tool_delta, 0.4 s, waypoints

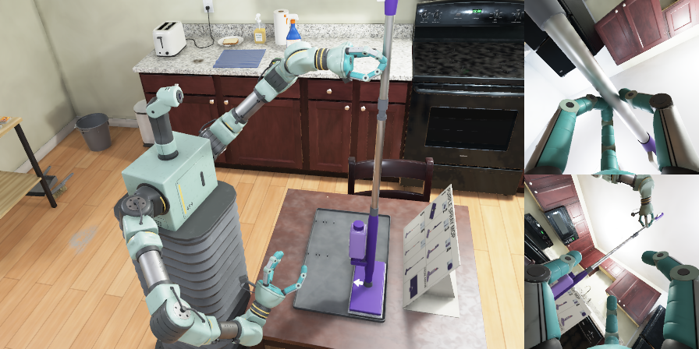R -13 1042 960, 54 -62 58, 36 -45 -82, 96, tips 0 -56 146, 48 28 146, -48 28 147. L 277 494 1127, 90 -7 -43, 43 -2 90, 14, tips 0 20 145, 4 -12 140, -6 -12 141. Base. Camera 2166, -5 59 80, 100 8 0

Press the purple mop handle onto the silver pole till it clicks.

R500500500500500500501t500500500i499500500m500500500 L527500500503500500524t500459469i471527464m532527462 B500500500
